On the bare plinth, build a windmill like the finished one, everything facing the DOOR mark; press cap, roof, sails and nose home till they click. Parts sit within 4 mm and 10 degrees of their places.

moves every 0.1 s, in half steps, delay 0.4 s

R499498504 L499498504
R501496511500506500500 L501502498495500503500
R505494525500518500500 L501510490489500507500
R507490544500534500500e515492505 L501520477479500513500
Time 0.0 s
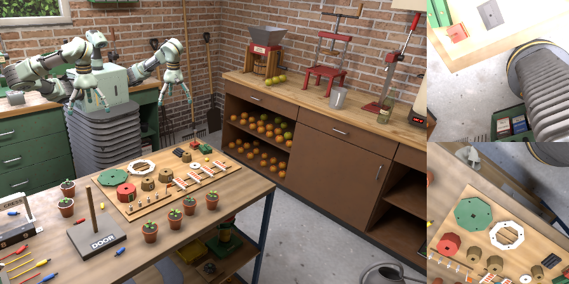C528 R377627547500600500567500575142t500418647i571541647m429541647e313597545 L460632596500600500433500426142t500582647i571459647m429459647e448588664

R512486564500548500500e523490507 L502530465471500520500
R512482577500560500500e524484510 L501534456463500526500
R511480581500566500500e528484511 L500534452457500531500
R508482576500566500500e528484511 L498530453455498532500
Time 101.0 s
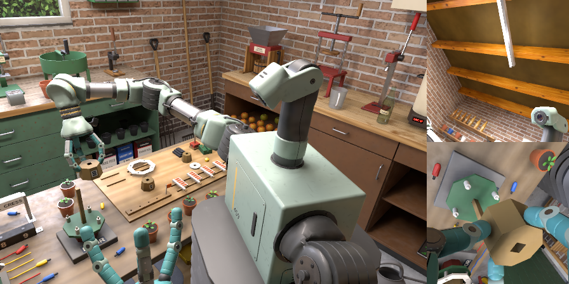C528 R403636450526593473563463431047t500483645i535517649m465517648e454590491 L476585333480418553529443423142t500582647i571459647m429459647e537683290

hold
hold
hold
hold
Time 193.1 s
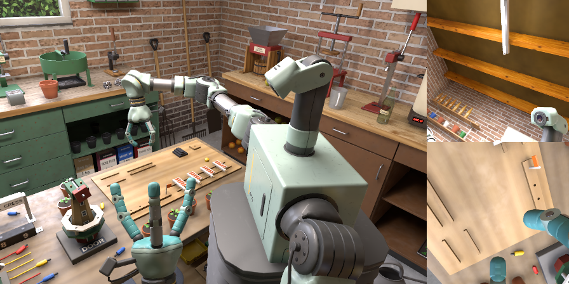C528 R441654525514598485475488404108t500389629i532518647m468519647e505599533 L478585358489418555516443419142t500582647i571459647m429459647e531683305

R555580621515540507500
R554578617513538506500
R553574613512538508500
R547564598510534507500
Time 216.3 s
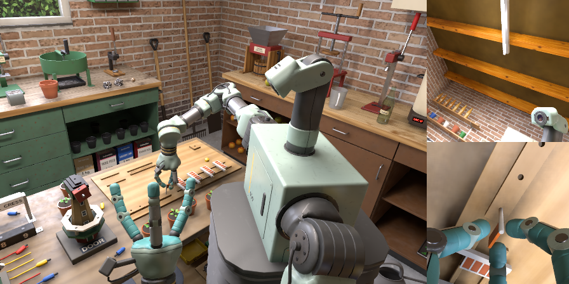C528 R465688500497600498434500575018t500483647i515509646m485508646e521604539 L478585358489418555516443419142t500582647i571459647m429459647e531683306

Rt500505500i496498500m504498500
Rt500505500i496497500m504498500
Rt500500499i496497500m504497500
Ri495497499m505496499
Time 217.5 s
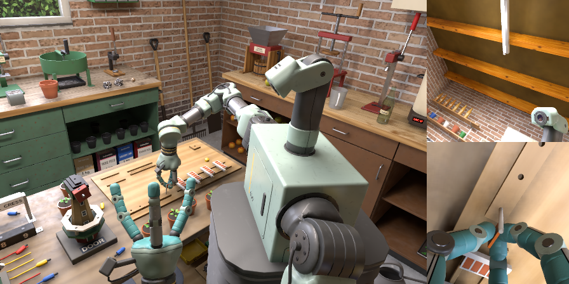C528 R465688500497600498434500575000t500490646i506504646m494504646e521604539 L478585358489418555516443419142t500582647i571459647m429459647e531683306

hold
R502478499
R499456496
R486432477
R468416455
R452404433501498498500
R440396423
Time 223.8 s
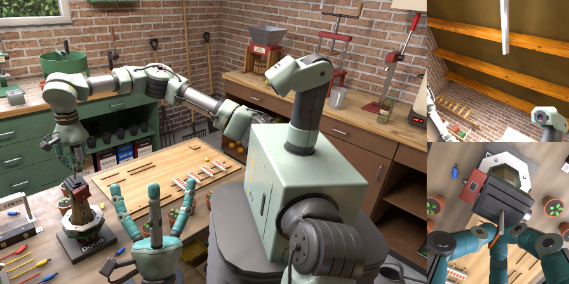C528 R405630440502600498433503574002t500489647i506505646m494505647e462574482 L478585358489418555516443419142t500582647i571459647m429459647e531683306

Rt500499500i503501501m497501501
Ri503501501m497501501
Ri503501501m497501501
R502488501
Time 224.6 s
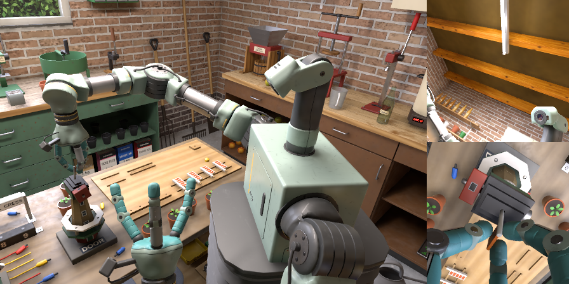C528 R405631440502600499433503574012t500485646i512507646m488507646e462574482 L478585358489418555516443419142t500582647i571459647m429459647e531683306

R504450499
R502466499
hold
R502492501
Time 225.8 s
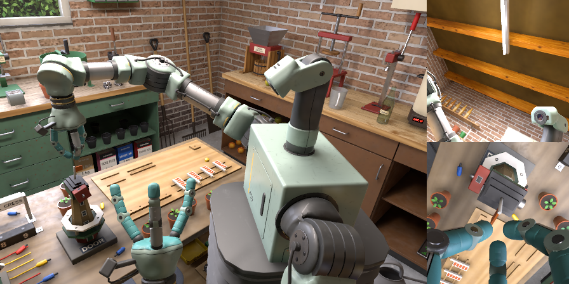C528 R405619438503600498432503574013t500485646i513507646m487507647e465567477 L479585357488418556516443419142t500582647i571459647m429459647e534683305

B446532530
B447532529
B451529527
B459525523
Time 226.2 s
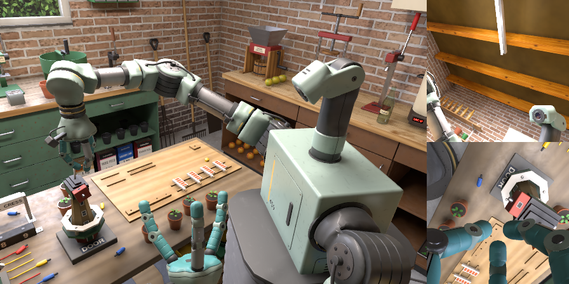C528 R424618419502600499428502569014t500484646i513507646m487507647e479566463 L503585343485417554522444420142t500582647i571459647m429459647e559683295

B469519517
B482512510
hold
hold
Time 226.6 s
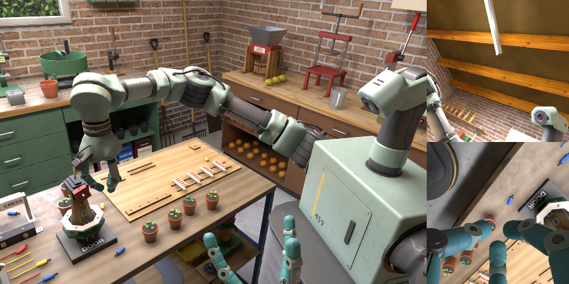C528 R444618399502600499423502563014t500484646i513507646m487507647e495567446 L529585329481417553528444422142t500582647i571459647m429459647e588683286

hold
hold
hold
hold
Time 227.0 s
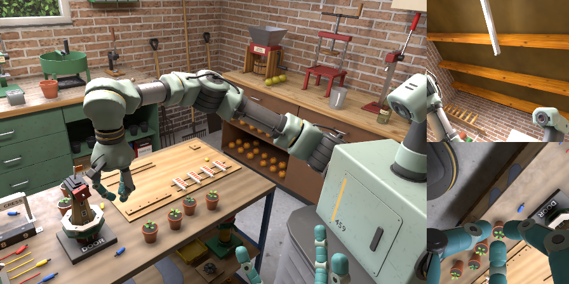C528 R448619395502600499421502562014t500484646i513507646m487507647e499568442 L534585326479418553530443423142t500582647i571459647m429459647e595683284

hold
hold
hold
hold
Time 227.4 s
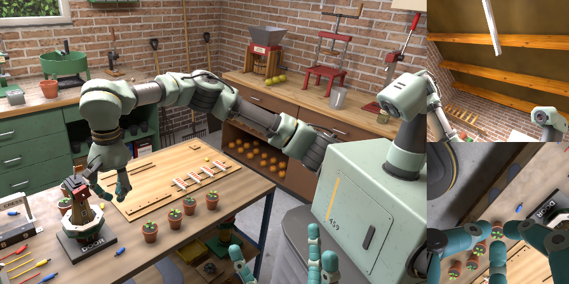C528 R448618395502600499421503562014t500484646i513507646m487507647e499567443 L534585327480417553530443423142t500582647i571459647m429459647e595683284

hold
hold
R509506517500512500500t500497500i503502500m497502500
R510518536500528500500t500489500i511506500m490506500
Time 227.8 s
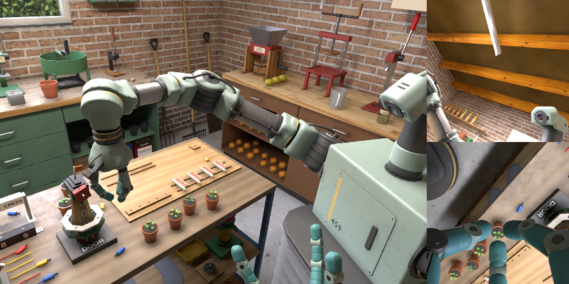C528 R448619395503600499421503562014t500484646i513507646m487507647e499567443 L534585327479418553529443423142t500582647i571459647m429459647e595683284

R513536567502548501500t500484500i515508500m485508500
R516548591502566501500m488507500
R522560611502580501500
R525566625502590501500
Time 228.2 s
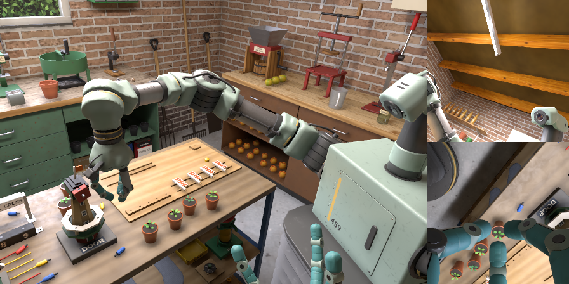C528 R449620397503600499425503566022t500480646i516509646m484509646e499568446 L534585326480417553530444423142t500582647i571459647m429459647e595683284

R527570630502596501500
R527570632502598499500
R527570632502598499500
R527572630502598499500
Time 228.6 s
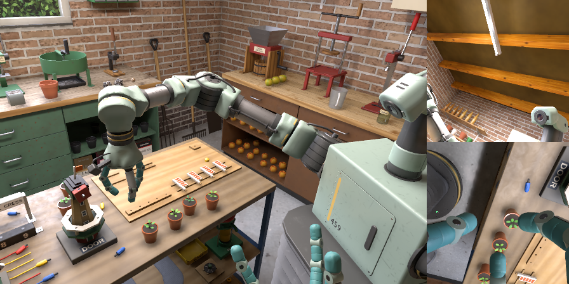C528 R452630414502600499460501592048t500468646i528516646m472516646e502574463 L534585327480418553529443423142t500582647i571459647m429459647e595683284

R525572629502598501500
R527572630502598501500
R527570632502598501500
R527570630502598501500
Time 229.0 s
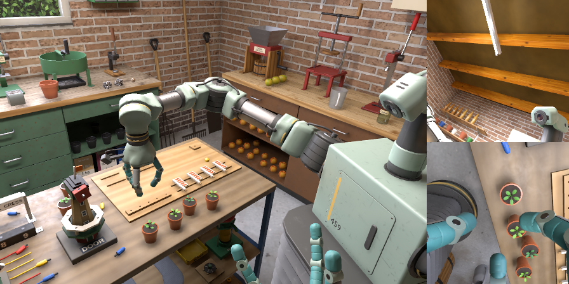C528 R455640434502600499509501600049t500468646i528516646m472516647e508581477 L534585327480418553529443423142t500582647i571459647m429459647e595683284

R525570629502598501500
R525570629502598501500
R525570629502598501500
R527570632502598501500
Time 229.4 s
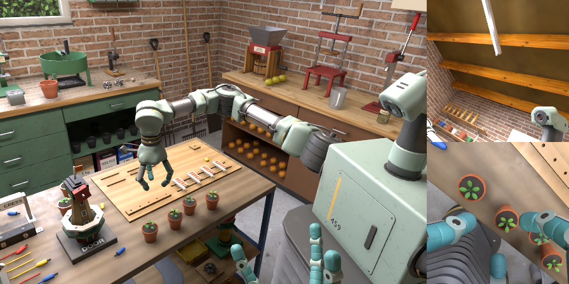C528 R460653456501600499563500578049t500468646i528516646m472516647e518591492 L534585327480418553529443423142t500582647i571459647m429459647e595683284

R527570632502598501500
R527568630502598501500
R526566625502596501500
R524562618502590501500
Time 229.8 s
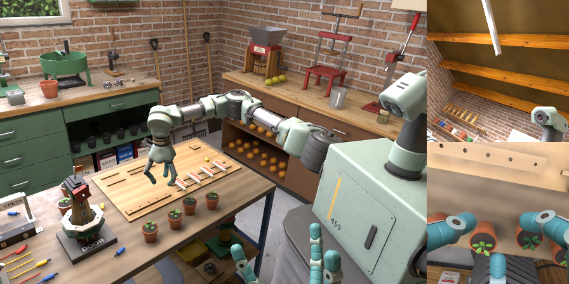C528 R464666479501600499595499531049t500468646i528516646m472516647e529599502 L534585327480418553529443423142t500582647i571459647m429459647e595683284

R520554605502578501500
R517546587502566501500
R514532563501550502500
R512522543501534502500
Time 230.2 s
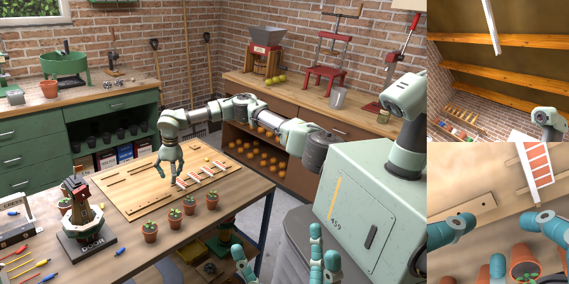C528 R469680503501600499595499468049t500468646i528516646m472516647e537604507 L534585327480418553529443423142t500582647i571459647m429459647e595683284

R508510523501518502500
R505502510502508501500
hold
R502496499
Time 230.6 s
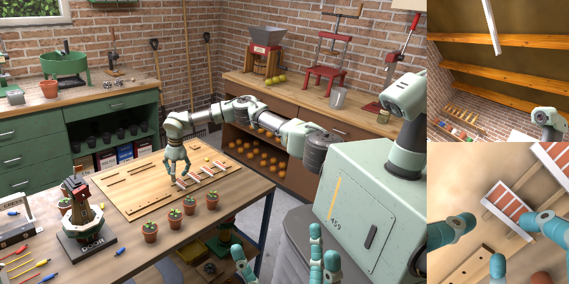C528 R471687516500600499579500438049t500468646i528516646m472516647e538606508 L534585327479418553529443423142t500582647i571459647m429459647e595683284

hold
Ri509506500m503498500
hold
hold
hold
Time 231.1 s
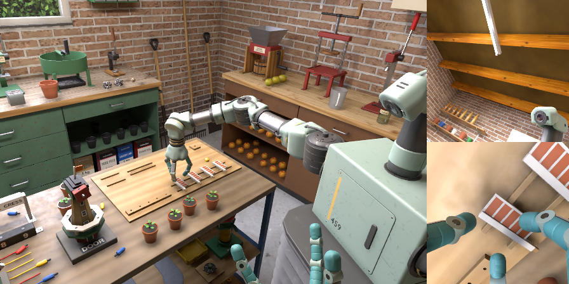C528 R471688518500600500576500435049t500468646i528516646m472516647e538606508 L534585327479418553529443423142t500582647i571459647m429459647e595683284

hold
hold
hold
hold
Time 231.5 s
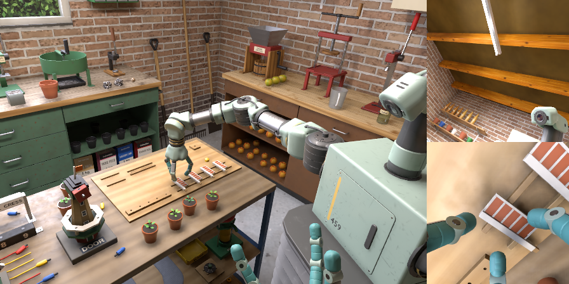C528 R471688518500600500576500436053t500468646i537521646m475514646e538606508 L534585327480418553529443423142t500582647i571459647m429459647e595683284

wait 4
R503496497
hold
hold
hold
R500508500
R499522502499500498500
R499534502
R500538500
R506532495
R509524492
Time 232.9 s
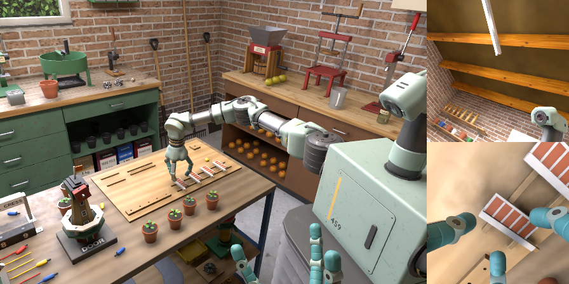C528 R471689518500600500576500436053t500468646i537522646m475514646e538606508 L534585327480418553529443423142t500582647i571459647m429459647e595683284

hold
hold
hold
hold
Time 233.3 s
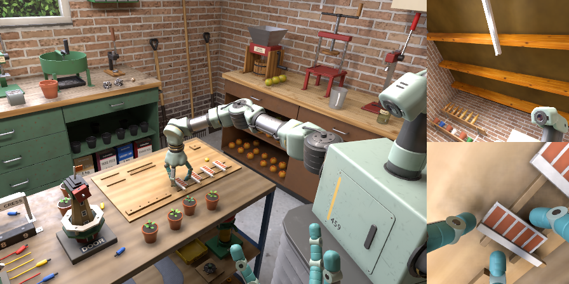C528 R471696517501600500577499436053t500468646i537522646m475514646e535609506 L534585327479418553529443423142t500582647i571459647m429459647e595683284

Ri495497500m503498501
hold
Rm503498501
Ri496497500m504498500
Ri496497500m504498500
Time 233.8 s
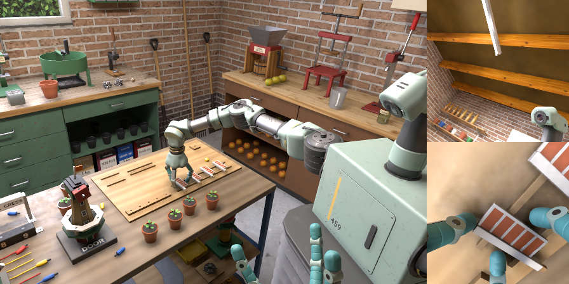C528 R472696517501600500576499436052t500468646i536521647m475514647e535609506 L534585327479418553529443423142t500582647i571459647m429459647e595683284

Ri496497500m505498499
Rm505497499
Ri496498500m505497499
Ri494498499
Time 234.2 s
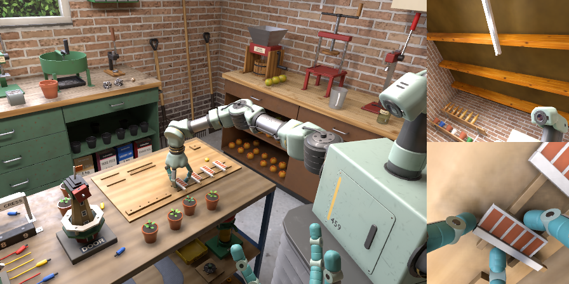C528 R472696517501600500576499436045t500468646i531518647m480512647e535609506 L534585327480418553529443423142t500582647i571459647m429459647e595683284

Rt500501501m506498499
Rt500502501i493499499m507498498
Rt500503501i492500499m508499497
Rt500504500i491500498m509499497
R502494499
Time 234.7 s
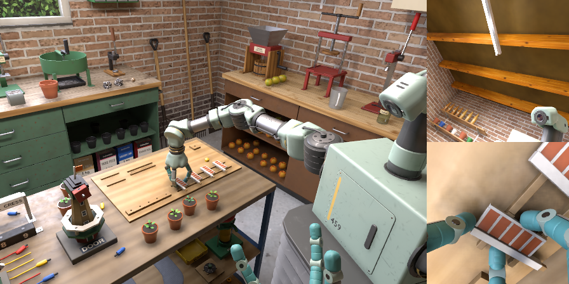C528 R472696517501600500576499436042t500467646i529516647m482510648e535609506 L534585327480418553529443423142t500582647i571459647m429459647e595683284

R499480498499498504500
R494462494497498510500
R478452489492496520500
R464450483486496533500
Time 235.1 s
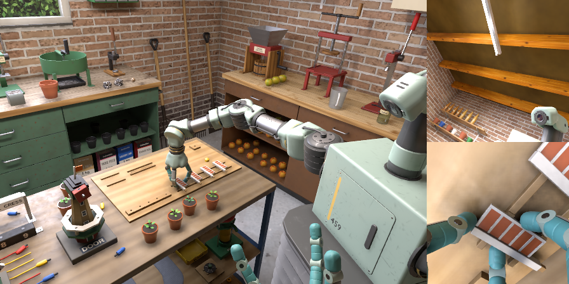C528 R472696517501600500576499436041t500469648i529517647m482510648e535609506 L534585327480418553529443423142t500582647i571459647m429459647e595683284

R451450477480494544500
R446448473478492550500
R446442473477492554500
R446440471479494556500
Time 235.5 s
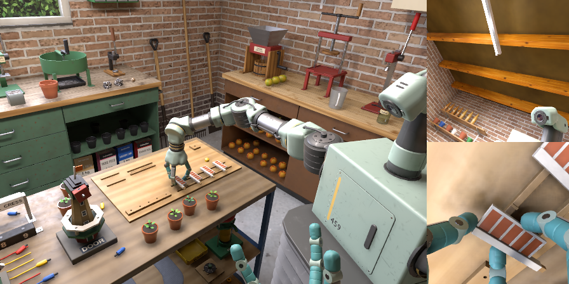C528 R469691516494600497577503437041t500469648i528518647m482510648e539607508 L534585327480418553529443423142t500582647i571459647m429459647e595683284

R451436470481496557500
R453432469481496557500
R457428468482496557500
R459424469482498557500
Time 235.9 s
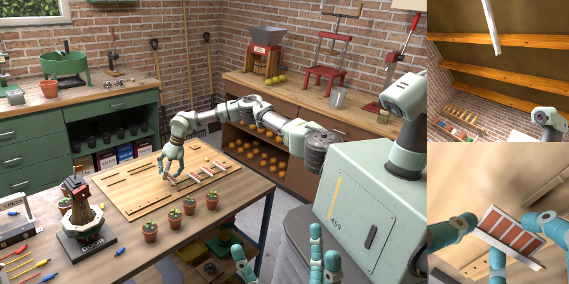C528 R458683511466593484577518439041t500469648i528518647m482510648e546606512 L534585327480418553529443423142t500582647i571459647m429459647e595683284

R464420466484502558500
R469414463486504559500
R474408461489508557500e536506511 Le498500499
R479400458489512557500e535514509
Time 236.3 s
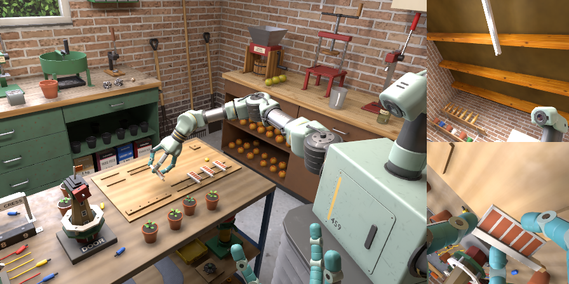C528 R449671506439575474570536438041t500469648i528518647m482510648e553604514 L534585327480418553529443423142t500582647i571459647m429459647e595683284

R486390450492518554500
R491384441497524551500
R498380430503530545500
R503378423507534538500e496498499
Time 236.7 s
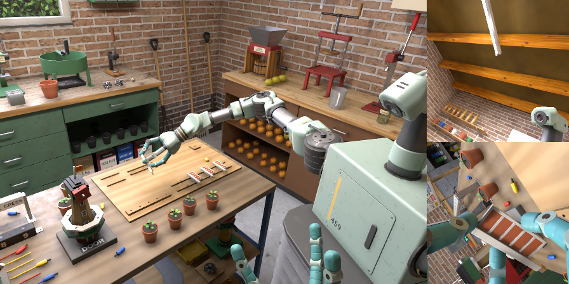C528 R443656500417548471553552433041t500469648i528518647m482510648e559604516 L534585327480418553529443423142t500582647i571459647m429459647e595683284

R506388420513538527500
R504402418519542514500
R504418418524544505500
R501436415528542496500
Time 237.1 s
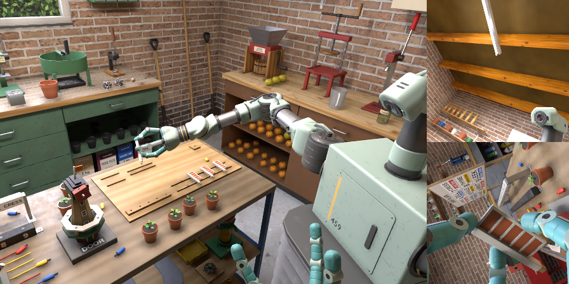C528 R440637491404521484526564427041t500469648i528518647m482510648e562605517 L534585327480418553529443423142t500582647i571459647m429459647e595683284

R497446413532542491500
R492456410538542486500e352478423
R487464406541542483500e339470398
R479470399548540479500e335462376
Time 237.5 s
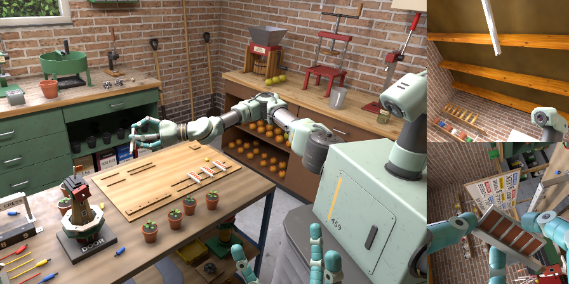C528 R440621477401513509504573431041t500469648i528518647m482510648e551603514 L534585327480418553529443423142t500582647i571459647m429459647e595683284

R472480393553540477500
R462488384561538473500
R456498378566536470500
R447508373571532467500
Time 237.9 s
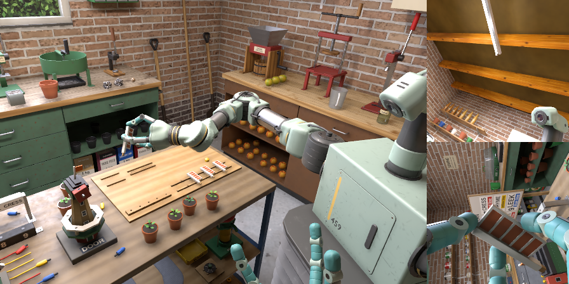C528 R439615465407517531497584446041t500469648i528518647m482510648e533601505 L534585327480418553529443423142t500582647i571459647m429459647e595682284

R443518372571528465500
R443524378569522467500
R447528392562514469500
R455524421549508475500
